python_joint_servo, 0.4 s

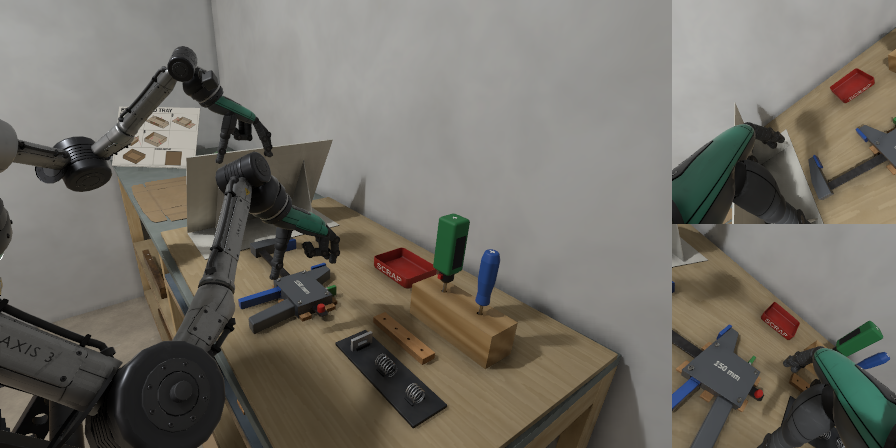R joints 44 23 -46 106 19 -91 48, 514 -60 149, 1 1 -100, 100 0 1, 96, tips 15 -12 123, 23 106 124, 6 106 125, -10 40 67, -21 39 60. L joints 52 39 -24 108 41 -100 30, 530 231 295, 0 0 -100, -100 0 0, 96, tips 15 12 123, 23 -106 124, 6 -106 125, -10 -40 66, -21 -39 60. Torso joints 340. Base. Camera 206 -617 508, 52 76 -40, 83 -56 0
right.servo_j([0.760, 0.393, -0.801, 1.847, 0.328, -1.596, 0.841])
right.gripper.move(0.096)
right.move_thumb(0.015, -0.012, 0.123)
right.move_index(0.023, 0.106, 0.124)
right.move_middle(0.006, 0.106, 0.125)
right.move_ring(-0.010, 0.040, 0.067)
right.move_little(-0.021, 0.039, 0.060)
left.servo_j([0.908, 0.678, -0.421, 1.876, 0.721, -1.754, 0.525])
left.gripper.move(0.096)
left.move_thumb(0.015, 0.012, 0.123)
left.move_index(0.023, -0.106, 0.124)
left.move_middle(0.006, -0.106, 0.125)
left.move_ring(-0.010, -0.040, 0.066)
left.move_little(-0.021, -0.039, 0.060)
torso.move(0.340)
base.move(0.000, 0.000, 0.000)

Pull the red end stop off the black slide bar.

right.servo_j([0.753, 0.403, -0.797, 1.870, 0.329, -1.603, 0.845])
right.move_ring(-0.010, 0.040, 0.066)
left.servo_j([0.906, 0.680, -0.418, 1.897, 0.722, -1.766, 0.535])
left.move_middle(0.005, -0.106, 0.125)
base.move(0.036, 0.017, -0.028)
